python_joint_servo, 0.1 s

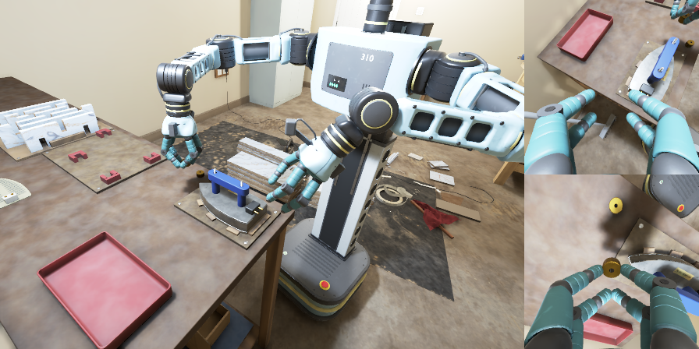R joints 85 39 -87 77 87 -81 -92, 580 -206 104, 9 8 -99, -64 77 1, 20, tips 18 -18 131, 19 18 131, -19 7 127, -19 -7 127. L joints 80 55 -79 111 -104 58 -83, 546 121 176, 45 -41 -80, -75 -66 -8, 44, tips 19 30 131, 19 -30 131, -19 -30 131, -19 30 131. Torso joints 697. Base. Camera 862 370 491, -60 -57 -57, -71 70 5
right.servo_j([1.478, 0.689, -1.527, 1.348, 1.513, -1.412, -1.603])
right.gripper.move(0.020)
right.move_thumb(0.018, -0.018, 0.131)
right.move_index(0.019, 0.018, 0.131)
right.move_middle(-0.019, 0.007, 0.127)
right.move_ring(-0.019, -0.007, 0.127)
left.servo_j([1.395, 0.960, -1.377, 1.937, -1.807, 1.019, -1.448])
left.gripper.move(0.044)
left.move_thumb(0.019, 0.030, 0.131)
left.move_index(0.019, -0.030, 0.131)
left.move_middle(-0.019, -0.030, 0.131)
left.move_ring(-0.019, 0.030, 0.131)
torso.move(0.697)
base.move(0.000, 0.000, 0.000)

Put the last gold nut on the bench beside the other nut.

right.servo_j([1.412, 0.701, -1.585, 1.281, 1.437, -1.309, -1.183])
right.gripper.move(0.005)
right.move_thumb(0.018, -0.012, 0.130)
right.move_index(0.020, 0.007, 0.128)
right.move_middle(-0.019, 0.010, 0.128)
right.move_ring(-0.019, -0.010, 0.128)
left.servo_j([1.474, 0.723, -1.407, 1.769, -1.693, 1.218, -1.605])
left.move_ring(-0.019, 0.031, 0.131)
torso.move(0.698)
